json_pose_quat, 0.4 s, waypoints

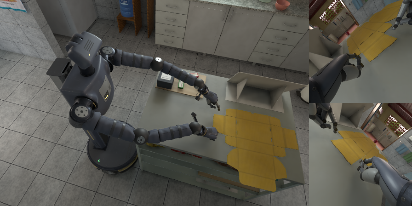R 796 -80 896, 16 5 -99, 95 27 17, 0, tips 33 78 95, 28 106 124, 6 40 64, -10 38 59, -22 37 54. L 807 156 896, 13 -3 -99, -97 21 -13, 0, tips 33 -78 95, 29 -109 121, 6 -40 64, -10 -38 59, -22 -37 55. Base. Camera 510 -628 2002, -8 56 -83, 99 16 1
{"right": {"position": [0.796, -0.080, 0.896], "rotation": [0.052, 0.601, 0.795, 0.068], "gripper": 0.000, "thumb": [0.033, 0.078, 0.095], "index": [0.028, 0.106, 0.124], "middle": [0.006, 0.040, 0.064], "ring": [-0.010, 0.038, 0.059], "little": [-0.022, 0.037, 0.054]}, "left": {"position": [0.807, 0.156, 0.896], "rotation": [0.042, -0.627, 0.776, -0.052], "gripper": 0.000, "thumb": [0.033, -0.078, 0.095], "index": [0.029, -0.109, 0.121], "middle": [0.006, -0.040, 0.064], "ring": [-0.010, -0.038, 0.059], "little": [-0.022, -0.037, 0.055]}, "base": [0.000, 0.000, 0.000]}

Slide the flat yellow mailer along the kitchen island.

{"right": {"position": [0.796, -0.075, 0.867], "rotation": [0.051, 0.599, 0.796, 0.069], "thumb": [0.033, 0.079, 0.095], "index": [0.029, 0.110, 0.121], "middle": [0.006, 0.040, 0.065]}, "left": {"position": [0.806, 0.150, 0.868], "thumb": [0.033, -0.079, 0.095], "ring": [-0.010, -0.038, 0.058]}}
